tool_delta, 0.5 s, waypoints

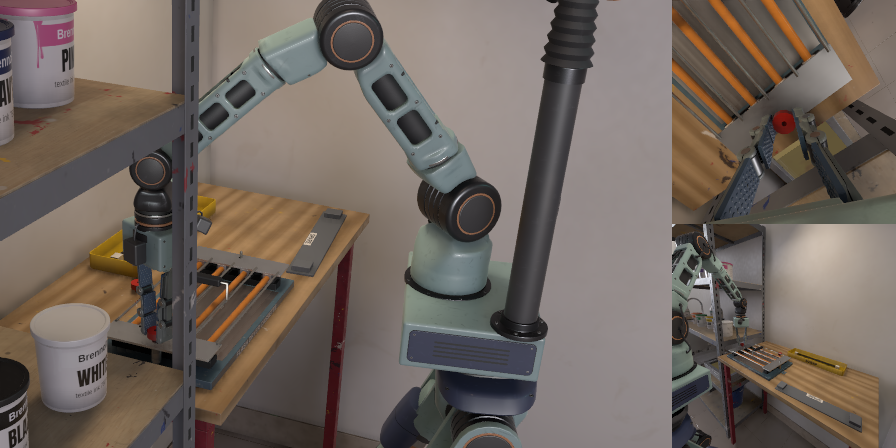R -241 727 1222, 0 100 0, 76 0 -65, 27. Base. Camera 795, 3 39 92, 100 -7 0

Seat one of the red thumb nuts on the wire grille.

R502500501500501515511
